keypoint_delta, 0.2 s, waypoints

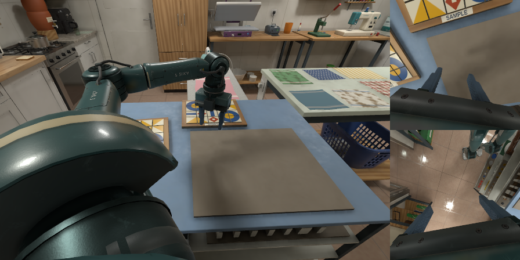R 437 166 -239, 0 100 0, -58 0 82, 110. L 58 378 524, -1 100 -1, 91 1 -42, 60. Base. Head 55 38. Camera 1408, 0 61 79, 100 0 0

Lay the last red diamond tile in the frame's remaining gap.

R500500500 L526500497498501499501500504 B500500500 E500500
